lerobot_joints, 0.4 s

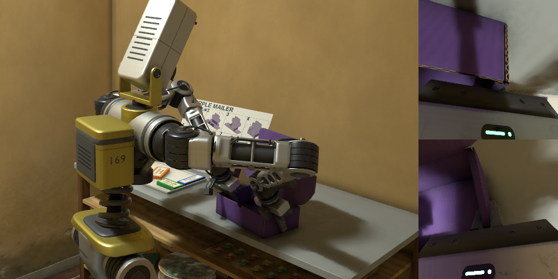R joints 92 43 -123 116 -138 56 -89, 458 -171 23, 49 3 -87, 6 -100 -1, 9. L joints 97 15 -128 110 -129 62 -64, 442 58 22, 49 3 -87, -7 100 0, 10. Torso joints 429. Base. Camera -667 -1366 768, 55 79 -28, 83 -56 5
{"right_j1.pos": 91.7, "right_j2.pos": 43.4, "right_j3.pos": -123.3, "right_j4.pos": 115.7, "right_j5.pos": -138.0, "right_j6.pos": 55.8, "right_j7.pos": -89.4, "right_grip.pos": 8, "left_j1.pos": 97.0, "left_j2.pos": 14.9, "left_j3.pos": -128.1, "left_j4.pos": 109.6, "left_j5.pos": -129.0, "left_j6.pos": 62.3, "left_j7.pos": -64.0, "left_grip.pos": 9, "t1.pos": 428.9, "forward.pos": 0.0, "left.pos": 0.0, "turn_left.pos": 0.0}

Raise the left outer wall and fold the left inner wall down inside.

{"right_j1.pos": 91.9, "right_j2.pos": 43.5, "right_j3.pos": -123.2, "right_j4.pos": 115.9, "right_j5.pos": -138.0, "right_j6.pos": 56.0, "right_j7.pos": -89.4, "right_grip.pos": 0, "left_j1.pos": 97.2, "left_j2.pos": 15.0, "left_j3.pos": -128.0, "left_j4.pos": 109.8, "left_j5.pos": -128.9, "left_j6.pos": 62.4, "left_j7.pos": -63.9, "left_grip.pos": 8, "t1.pos": 427.5, "forward.pos": 0.0, "left.pos": 0.1, "turn_left.pos": 0.0}
